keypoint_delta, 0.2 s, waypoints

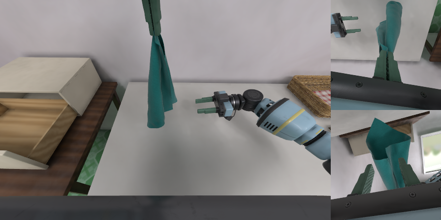R 151 388 350, -98 19 2, -2 0 -100, 50. L -25 89 332, 9 99 14, -96 4 28, 2. Base. Head 0 50. Camera 544, 0 77 64, 100 0 0

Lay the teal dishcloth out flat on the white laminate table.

R497504502500496500500496500 L501499500502500500493501500 B500500500
